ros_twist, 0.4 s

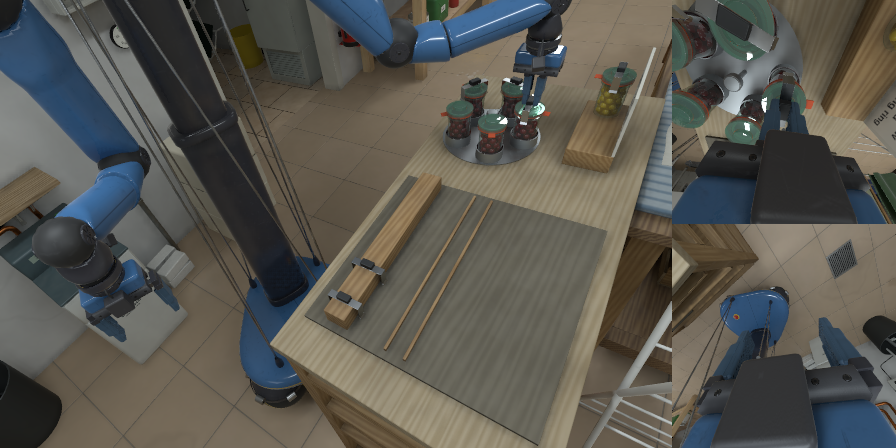R 315 -287 135, 0 0 -100, 0 -100 0, 94. L 320 697 137, 0 0 -100, 91 42 0, 15. Base. Camera 871 -74 719, -65 23 -73, 51 84 -19

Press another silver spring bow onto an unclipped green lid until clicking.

right_twist: {linear: {x: 0.000, y: 0.000, z: 0.000}, angular: {x: 0.00, y: 0.00, z: 0.00}}
right_gripper: {position: 0.094}
left_twist: {linear: {x: 0.000, y: 0.000, z: -0.008}, angular: {x: 0.01, y: 0.00, z: 0.00}}
left_gripper: {position: 0.040}
cmd_vel: {linear: {x: 0.000, y: 0.000}, angular: {z: 0.000}}
